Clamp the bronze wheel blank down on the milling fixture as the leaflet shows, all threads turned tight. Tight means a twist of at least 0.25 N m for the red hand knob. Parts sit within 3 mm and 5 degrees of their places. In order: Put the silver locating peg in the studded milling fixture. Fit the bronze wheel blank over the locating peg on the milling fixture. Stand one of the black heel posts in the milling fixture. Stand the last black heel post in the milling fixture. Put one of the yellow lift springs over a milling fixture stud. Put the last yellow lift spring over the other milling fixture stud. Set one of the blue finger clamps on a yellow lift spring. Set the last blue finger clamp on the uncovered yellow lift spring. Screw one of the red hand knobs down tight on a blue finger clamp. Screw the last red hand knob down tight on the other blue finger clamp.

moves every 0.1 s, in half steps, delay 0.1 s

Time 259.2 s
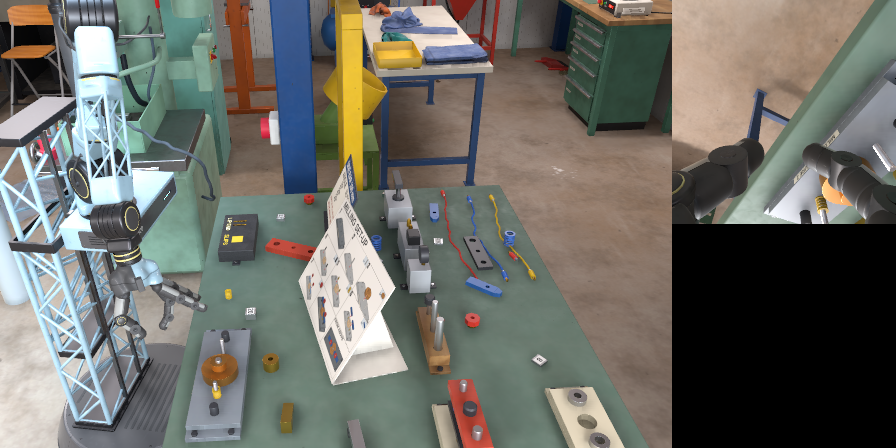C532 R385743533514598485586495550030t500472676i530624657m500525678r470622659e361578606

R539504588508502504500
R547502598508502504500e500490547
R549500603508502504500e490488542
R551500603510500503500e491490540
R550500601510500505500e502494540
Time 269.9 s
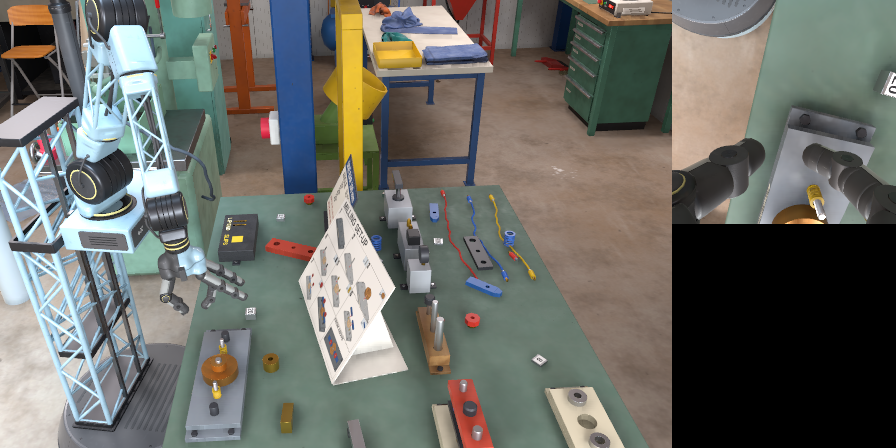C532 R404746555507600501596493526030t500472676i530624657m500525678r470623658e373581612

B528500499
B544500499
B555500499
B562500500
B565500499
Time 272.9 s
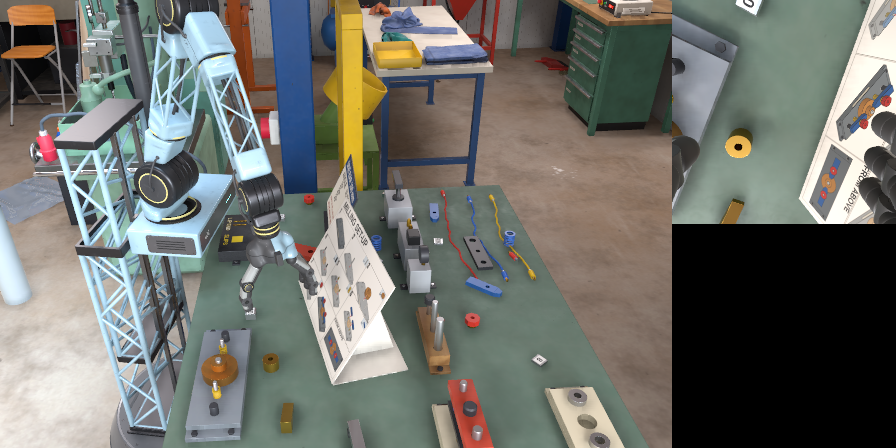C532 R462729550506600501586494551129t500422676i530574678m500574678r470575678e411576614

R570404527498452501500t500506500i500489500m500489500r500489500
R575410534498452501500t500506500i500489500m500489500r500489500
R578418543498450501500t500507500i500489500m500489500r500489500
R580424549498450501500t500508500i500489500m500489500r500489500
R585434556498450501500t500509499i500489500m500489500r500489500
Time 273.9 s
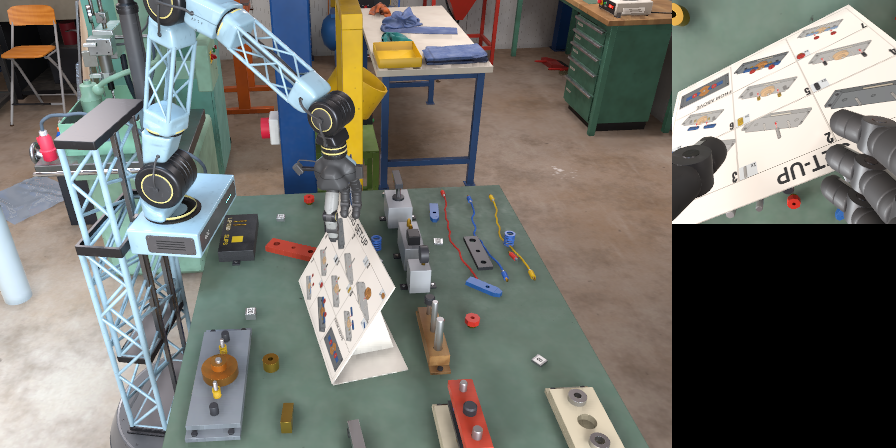C532 R502695576503600501516499599073t500444676i530541678m500541678r470541678e407574623

R582488589497446499500t500510500i500495500m500494500r500495500
R579496590498446501500t500511500i500495500m500494500r500495500
R577502593500448500500t500511500i500496500r500496500
R576508595500448500500t500512500e550516520
R574512596500450500500t500501500i500499500r500499500
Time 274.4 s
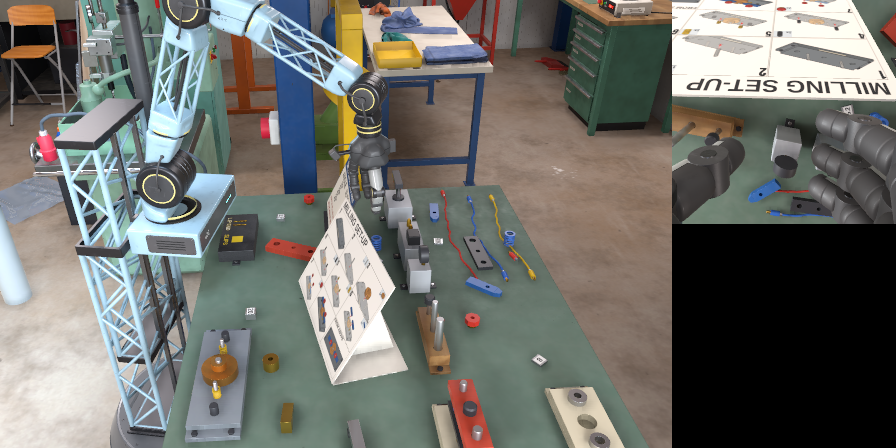C532 R523694601503600501466500594048t500460676i530532678m500532678r470531678e418577626

R571518597498450501500t500504499i500497499m500497499r500497499
R568522596497450499500i500499500m500499500r500499500
R564526598499452498500t500506500r500501500
R563528600500454500500t500505500r500501500
R563532600500456500500t500501500
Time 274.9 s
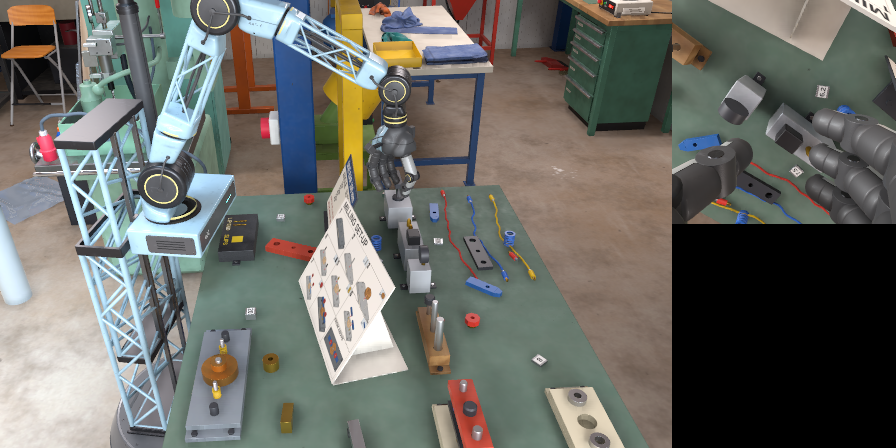C532 R540700626501600500430501572043t500465676i530531678m500531678r470531678e432582631

R561534599500456500500t500503499i500498499m500498499r500498499
R556536599500458500500t500502500i500501500m500500499r500500501
R554538599500462500500i500501500r500501500e559536531
R555540601500464500500i500501500m500501500r500501500
R553542602499468498500
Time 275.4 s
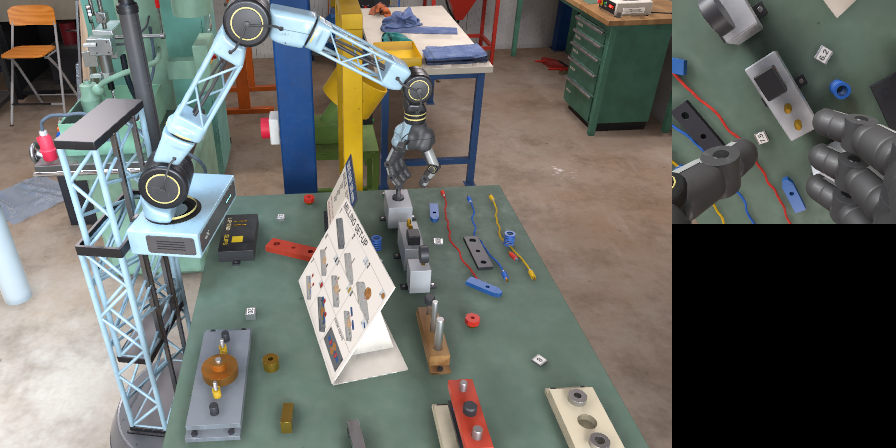C532 R553709648500600500412500547041t500467676i530531678m500531677r470531678e447592638

R551542601499470498500
R549544601502472499500
R547546602502474499500
R546552600500476500500
R544554599500478500500e554560548
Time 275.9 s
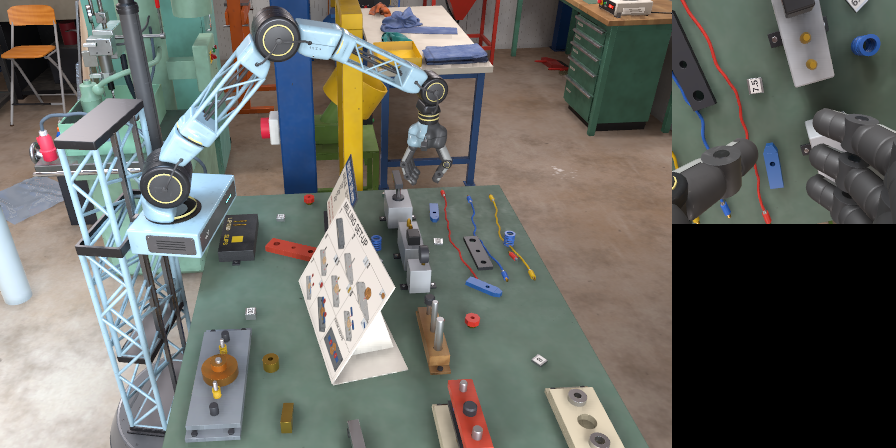C532 R566722676499600500403500522041t500467676i530531678m500531678r470531678e462605646

R541556598500480500500e553564551
R540560596502482499500e549566550
R537568593502482499500
R532576584500484500500
R526582569500486500500
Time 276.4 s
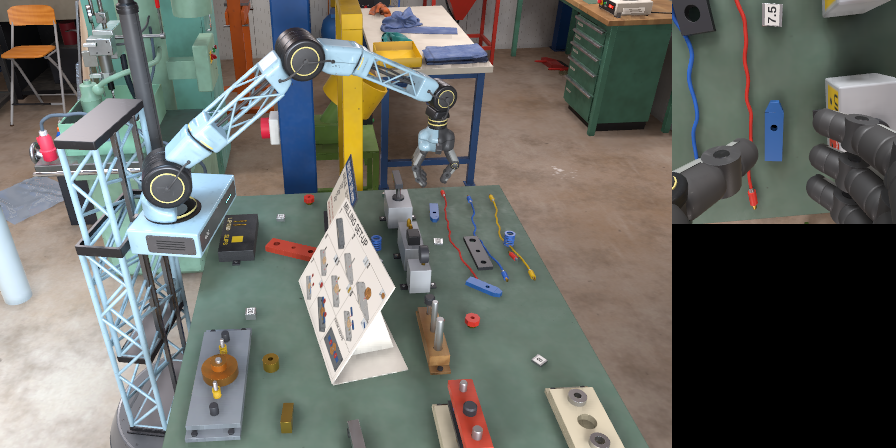C532 R575736697498600500400498508041t500467676i530531678m500531678r470531678e476623659

R517582551502488499500
R510572526501492497500
R504554509
R501526502
R499510498
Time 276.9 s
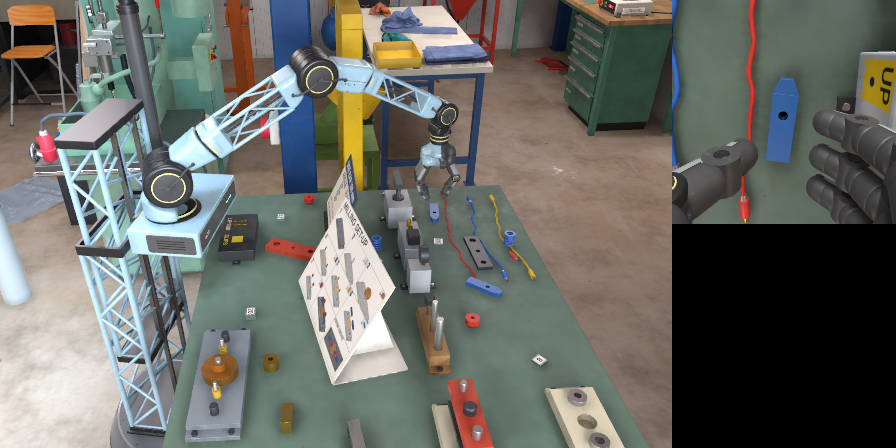C532 R577752705499600500400499502041t500467676i530531678m500531678r470531678e482633663

hold
hold
R500502500
R502522499500504500500m500501500
R504546499500510500500t500504499i500498500m500499500r500499500
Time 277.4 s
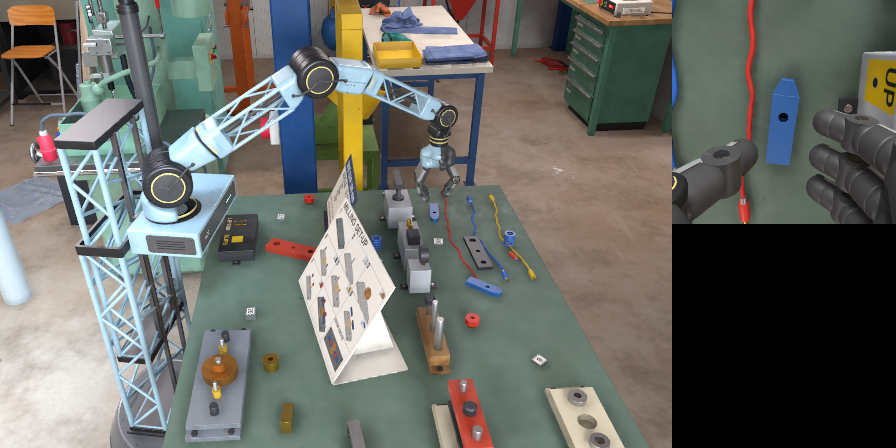C532 R577753704499600500400499503041t500467676i530531678m500531678r470531678e482634663

R504564499501510502500t500501500i500499500
R502562499500508500500t500502499m500499500
R500544500t500507499i500497500m500497500r500497500
R500526500t500499500i500501500m500501500r500501500
R500518500t500503500i500498500m500499500r500498500
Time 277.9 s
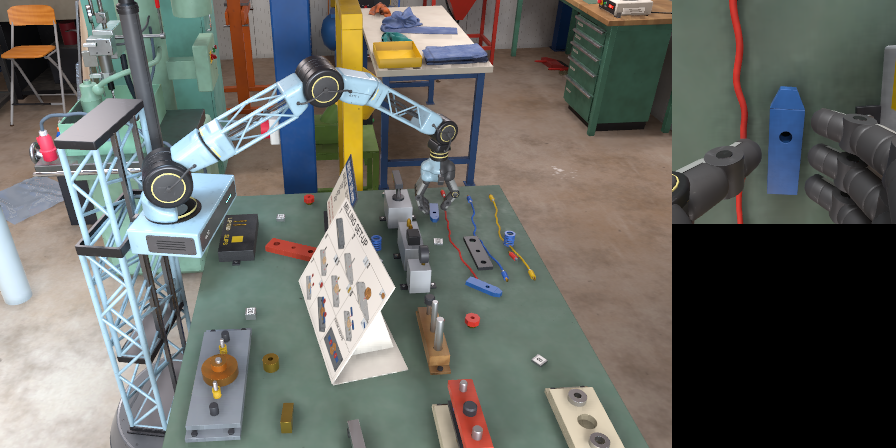C532 R578766704499600500400499509035t500471675i530529678m500529678r470530678e485641664

R500516500t500500501
R500514500t500503500i500496500m500496500r500496500
R500512500t500504500i500496500r500496500
R500508500t500504500i500496500m500496500r500496500
Rt500504500i500501500m500496500r500496500
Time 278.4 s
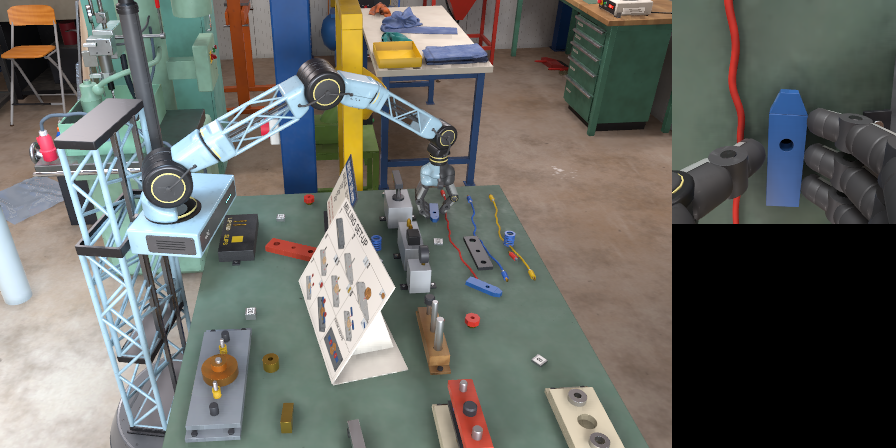C532 R578769704499600500400499509029t500474675i530526678m500526678r470526678e486643665

Rt500499500i500501500m500496500r500501500
Rt500501500i500499500m500501500r500501500
Rt500506498i500496499m500499499r500498499
Rt500512497i500493499m500496499r500494499
Rt500514495i500492498m500493498r500492498
hold
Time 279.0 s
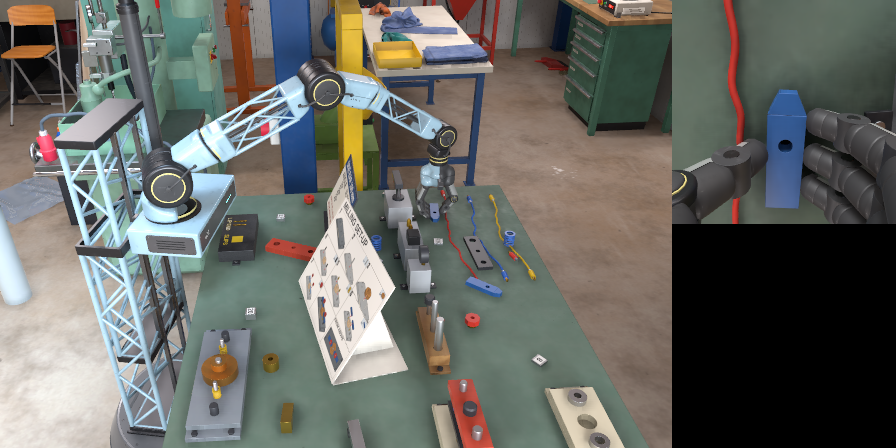C532 R578769704499600500400499509025t500476675i530524678m500525678r470525678e486643665

R499498498t500513495i500492498m500493498r500492498
R499492498e496496506
R499476498
R498460501
R500452500
R500454500
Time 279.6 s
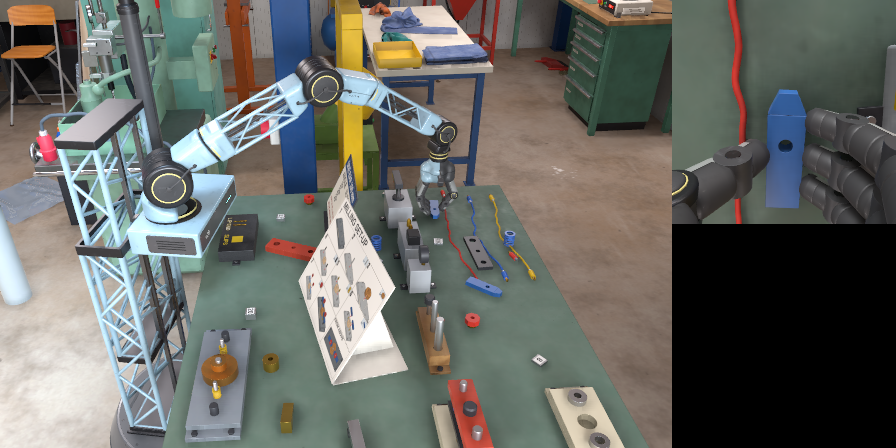C532 R578764704499600500400499509025t500476675i530524678m500524677r470524678e484639665

R500470500
hold
hold
hold
R499478485500506500500
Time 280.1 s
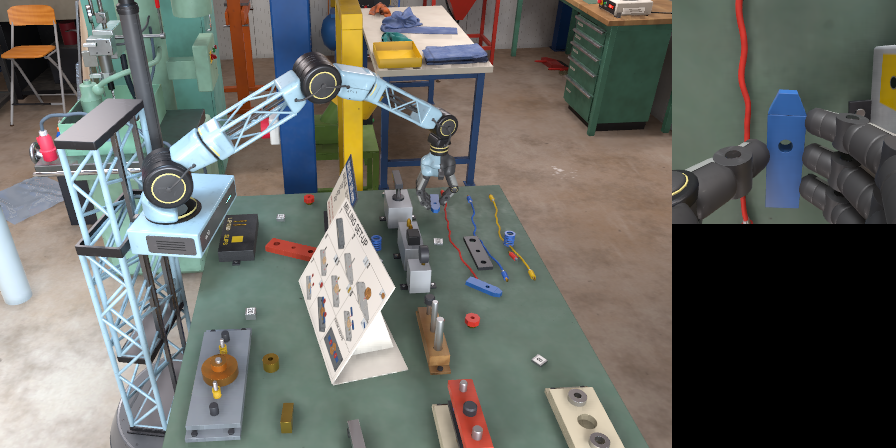C532 R578760704499600500400499509025t500476675i530524678m500524677r470524678e483638664

R497458465500512500500
R494434438500518500500
R488426421500522500500
R484420412500526500500
R478420408500528500500e459428460
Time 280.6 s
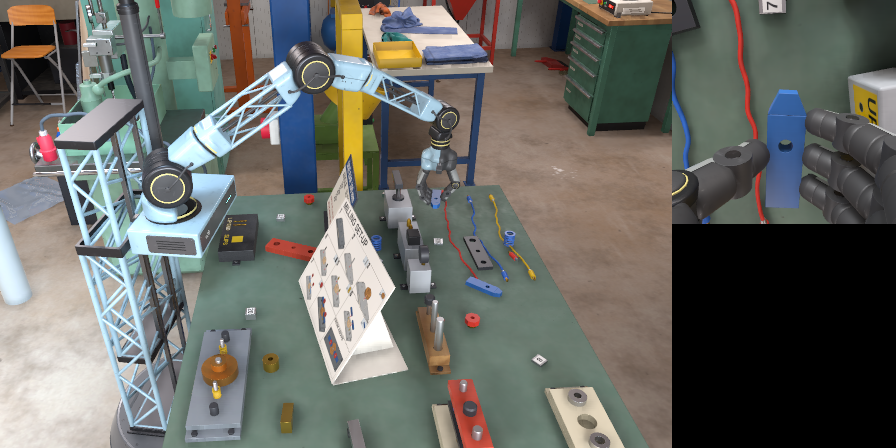C532 R575744687499600500404499527025t500476675i530524678m500524677r470524678e478625656

R473420405500530500500e456428461
R467422406501530502500e452430463
R463424403501530502500
R462428403501532502500
R458430405498534501500
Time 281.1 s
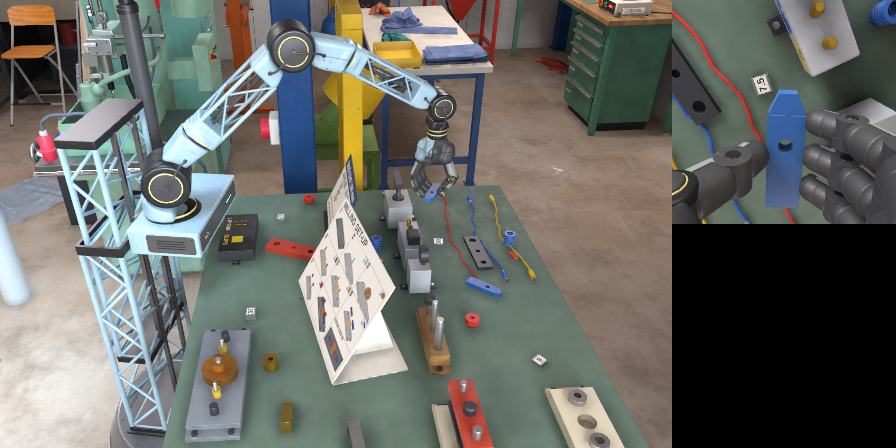C532 R568727666500600501413499549025t500476675i530524678m500524677r470524678e465607646

R453432404498534501500
R450436406498534501500
R448440402501536502500
R445442403501538502500
R442444402501540502500e438456478
